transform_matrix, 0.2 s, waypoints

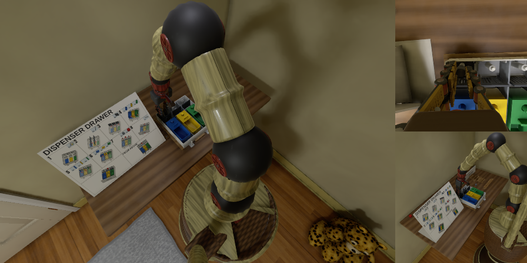R 569 -84 84, 16 5 -99, 2 -100 -5, 18. Base. Camera 25 147 860, 36 -32 -87, -66 -75 0
matrix: 0.988 0.018 0.157 0.569 0.010 -0.999 0.050 -0.084 0.157 -0.048 -0.986 0.084; gripper: 0.018
base: 0.000 0.000 0.000

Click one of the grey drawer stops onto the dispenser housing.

matrix: 0.995 0.011 0.097 0.572 0.007 -0.999 0.046 -0.084 0.097 -0.045 -0.994 0.083; gripper: 0.000
